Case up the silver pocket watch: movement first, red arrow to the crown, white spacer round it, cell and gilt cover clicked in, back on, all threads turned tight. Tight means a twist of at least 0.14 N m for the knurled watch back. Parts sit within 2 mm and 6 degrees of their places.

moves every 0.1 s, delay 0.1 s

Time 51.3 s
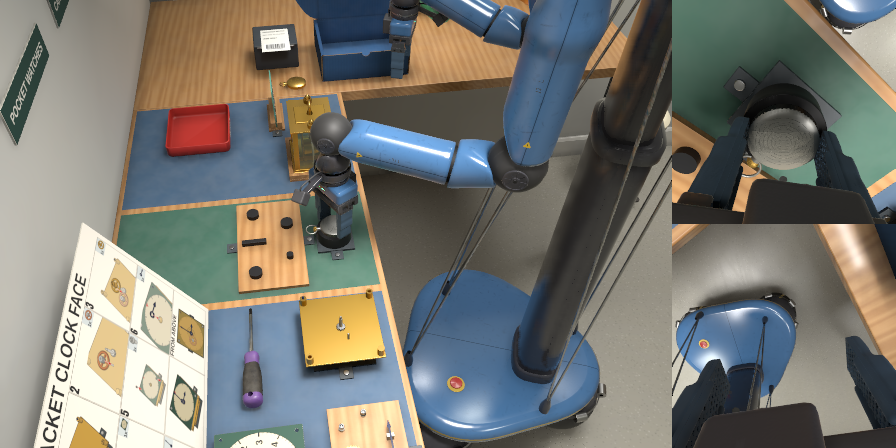C547 R536711578500600500524500597094e605671543 L496732463500600500545499411054e573672442

L500500501500545500500
L500500500500534500500
L500499500500519500500
L501499500500507500500
hold
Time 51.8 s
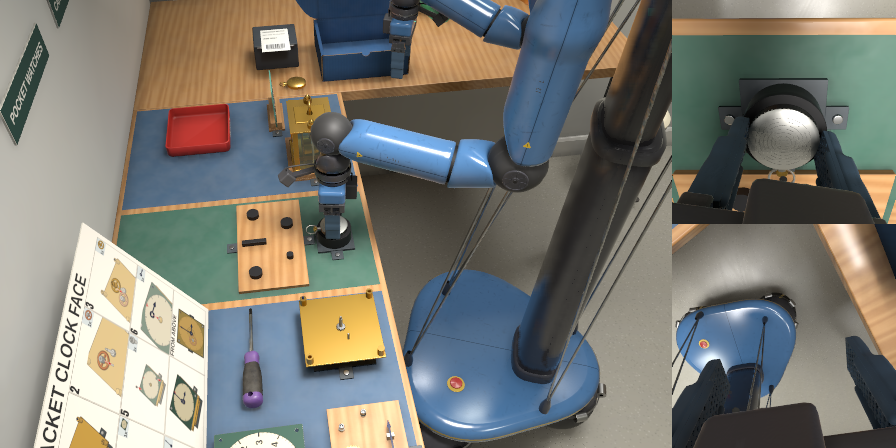C547 R536711578500600500524500597094e605671543 L496732463500600499495499400054e573672442

hold
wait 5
L500499500501500500510
L500499500501500500509
hold
hold
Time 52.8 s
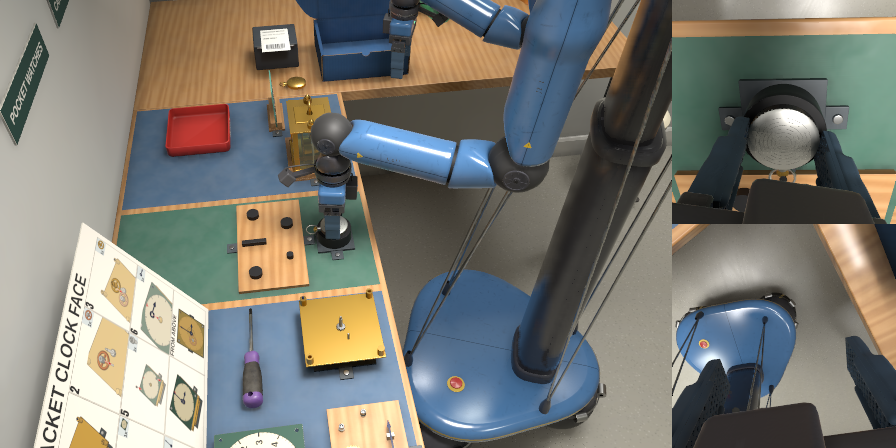C547 R536711578500600500524500597094e605671543 L496732463500600500494500400054e573672442

hold
hold
L500499500500493500500
L500499500500481500500
L500500500500469500500
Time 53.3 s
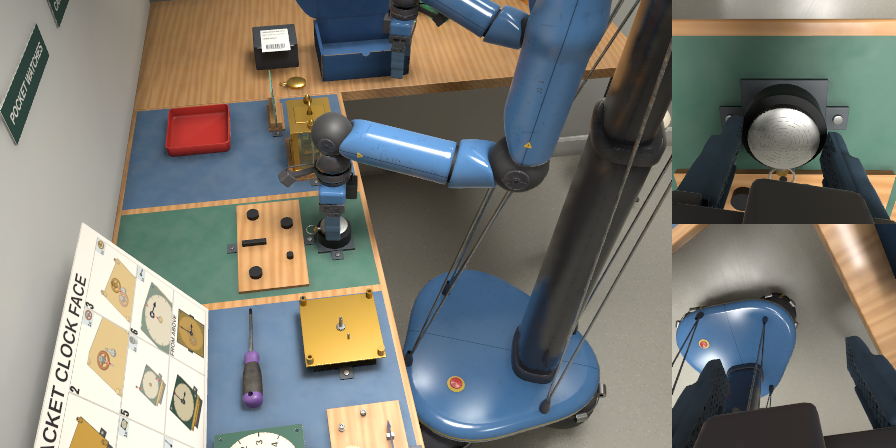C547 R536711578500600500524500597094e605671543 L496732463500600500503500400063e573672442

L500500500500459500500
L501500500500454500500
L501500500500453500500
L500500500500457500500
L500500500500464500500
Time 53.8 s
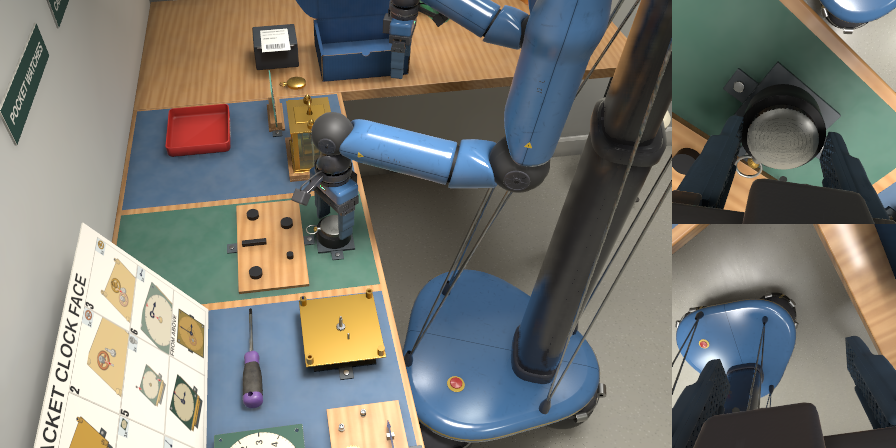C547 R536711578500600500524500597094e605671543 L497732463500600500568500427063e574672442

L500499500500476500500
L500499500500490500500
hold
hold
L500500500500500500481
hold
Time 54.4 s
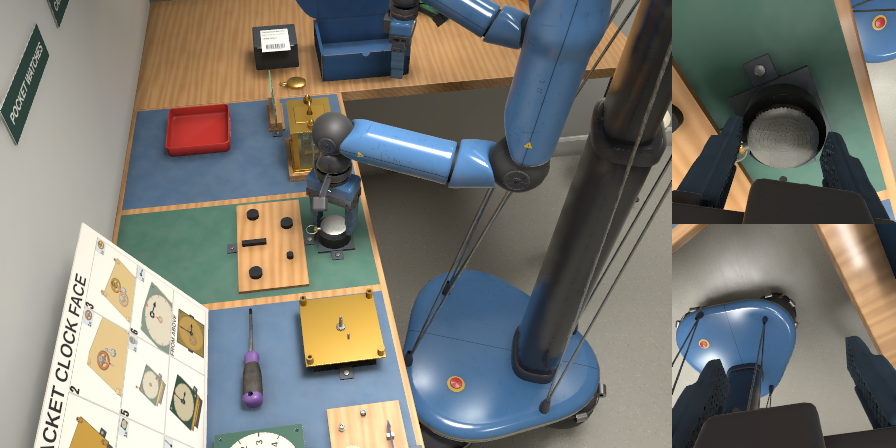C547 R536711578500600500524500597094e605671543 L496732463500600500590500457063e574672442

hold
hold
hold
hold
L500500500500507500500
L500500500500519500500
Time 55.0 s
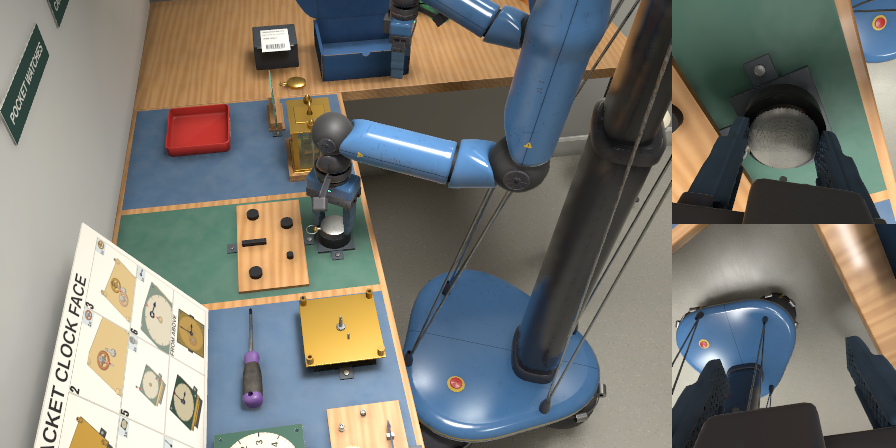C547 R536711578500600500524500597094e605671543 L496732463500600500590500457054e574672442

L500500500500531500500
L500500500499540500500
L500500500499545500500
L500500500500547500500
L500500501500544500500
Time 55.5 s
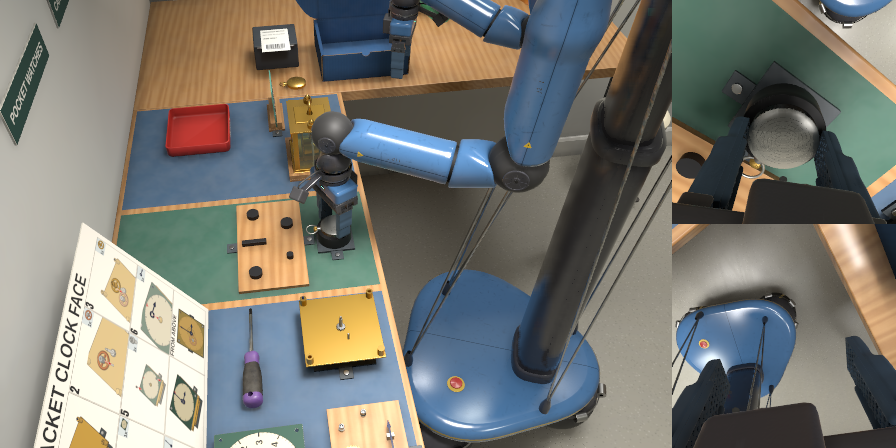C547 R536711578500600500524500597094e605671543 L496732463500600500541500409054e573672442

L500500501500537500500
L500500501500526500500
hold
L500500501501504500500
hold
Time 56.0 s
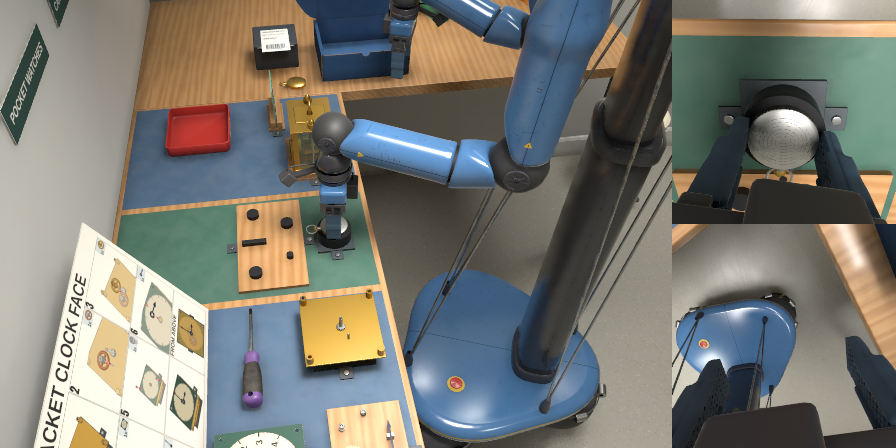C547 R536711578500600500524500597094e605671543 L497732463500600500496500400054e574672442

L499500501500502500500
hold
hold
L500500501500501500510
L500500501500501500509
hold
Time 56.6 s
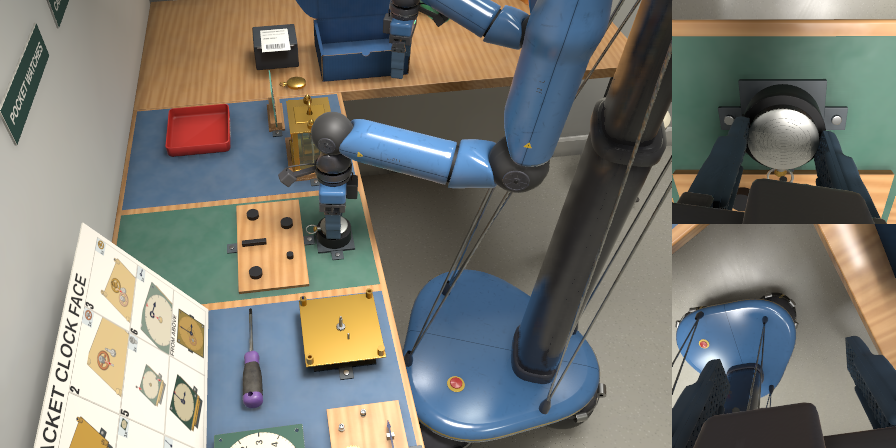C547 R536711578500600500524500597094e605671543 L497732463500600499496499400054e573672442

hold
hold
hold
hold
hold
hold
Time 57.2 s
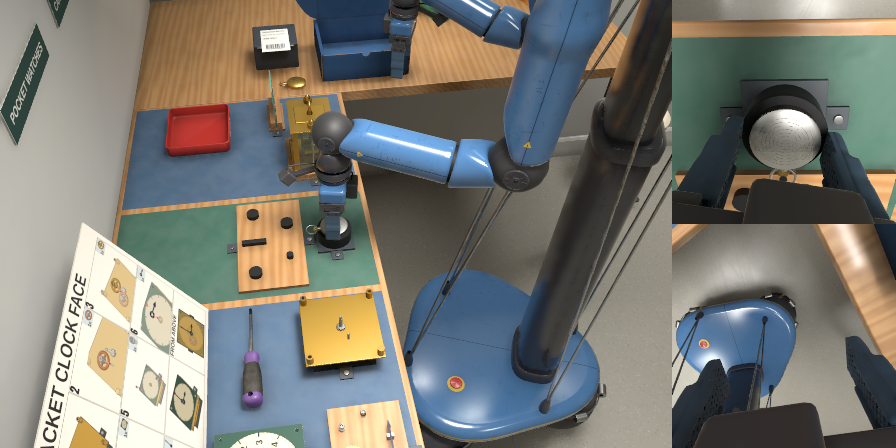C547 R536711578500600500524500597094e605671544 L497732463500600500495500400063e573672442

hold
L500500500
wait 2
L500492499500500500512
L500482500
L500473500
L500467500
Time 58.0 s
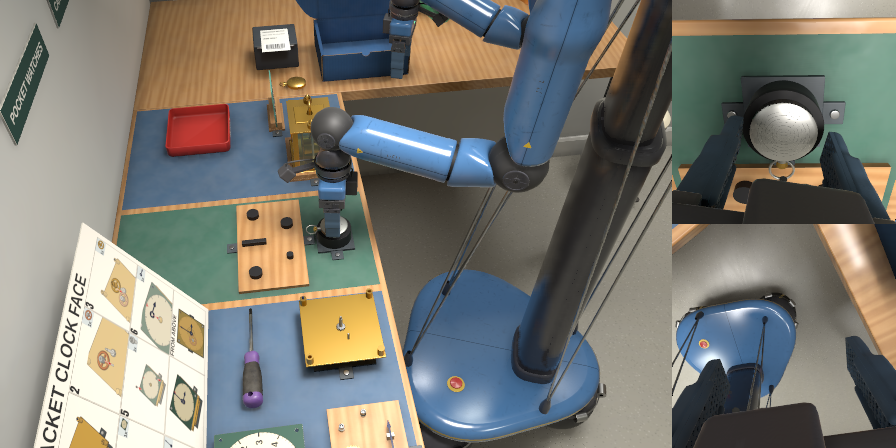C547 R536711578500600500524500597094e605671543 L496728463500600500495500400070e573672442

L500467500
L500472500
L500479500
L500486500
L500493500
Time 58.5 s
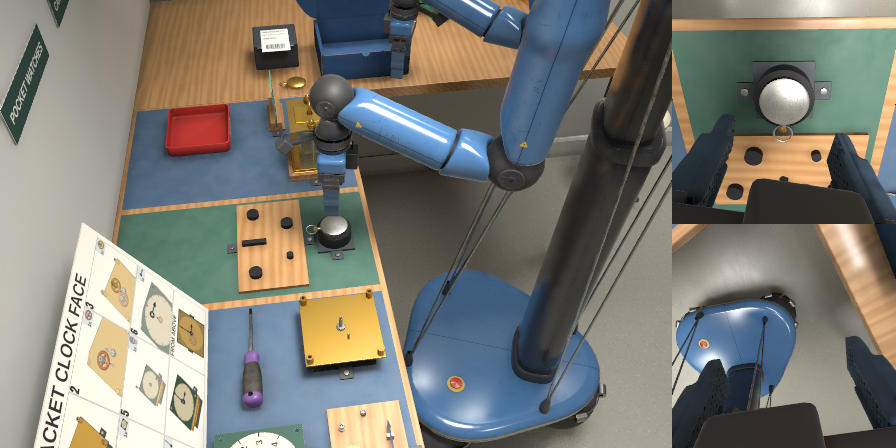C547 R536711578500600500524500597094e605671543 L496712463500600500495500400075e571671442

hold
hold
hold
hold
hold
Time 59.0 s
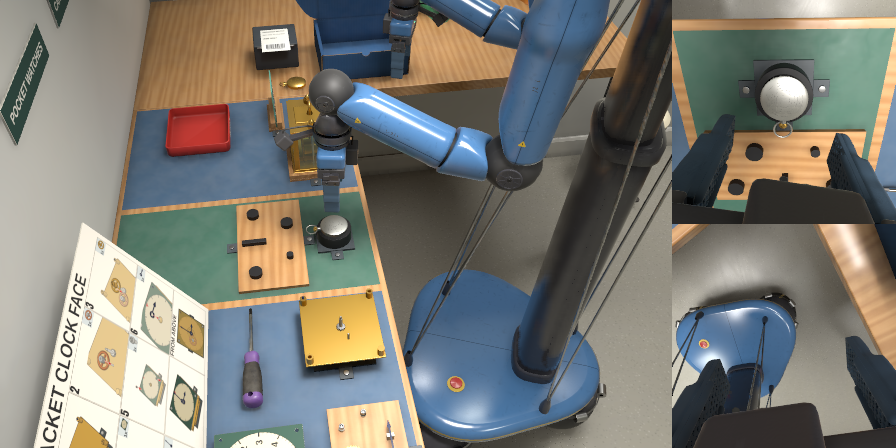C547 R536711578500600500524500597094e605671543 L496710463500600500495500400075e571671443

hold
hold
hold
hold
hold
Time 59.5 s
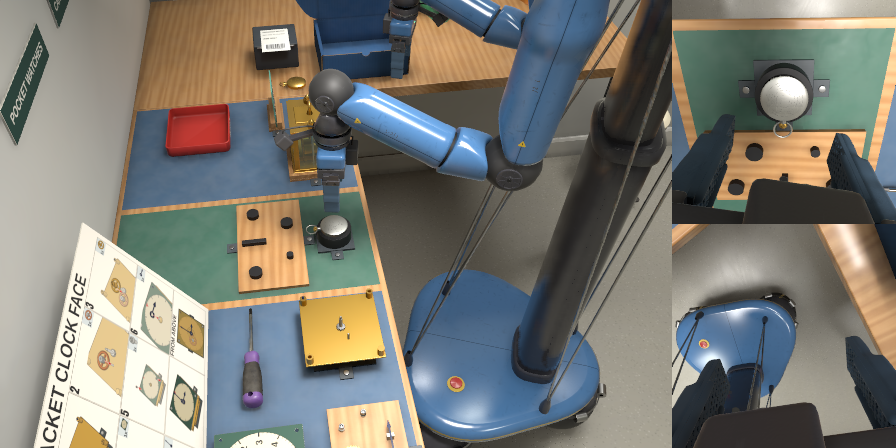C547 R536711578500600500524500597094e605671543 L496710463500600500495500400075e571671443

done
